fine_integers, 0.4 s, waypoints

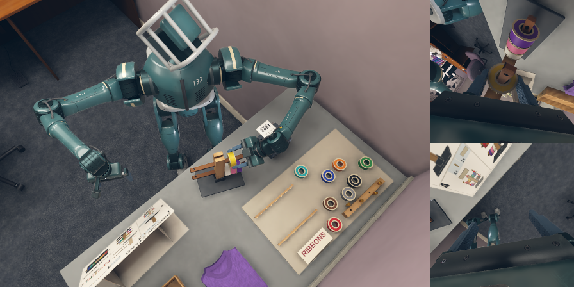R 433 -319 222, 0 0 -100, 0 -100 0, 110. L 419 148 191, -10 -74 -67, 96 10 -26, 58. Base. Camera 821 12 1274, -41 7 -91, 19 98 -1
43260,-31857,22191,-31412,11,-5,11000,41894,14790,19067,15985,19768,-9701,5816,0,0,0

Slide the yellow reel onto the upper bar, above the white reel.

43256,-31860,22193,-31406,16,-14,11000,42078,12856,18780,15952,19757,-9699,5026,9,-10,-3
